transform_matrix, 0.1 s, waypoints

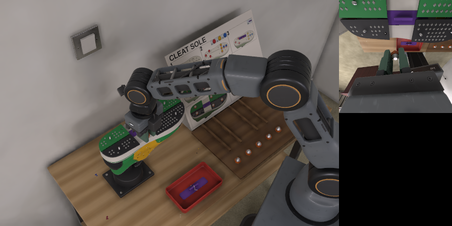R 537 126 265, 0 0 -100, -16 -99 0, 18. Camera 141 633 1118, 34 -54 -77, -85 -52 -1
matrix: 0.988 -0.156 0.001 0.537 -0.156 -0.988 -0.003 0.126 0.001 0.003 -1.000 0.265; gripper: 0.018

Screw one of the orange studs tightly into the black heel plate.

matrix: 1.000 0.022 0.008 0.594 0.022 -1.000 0.002 0.177 0.008 -0.001 -1.000 0.255; gripper: 0.000
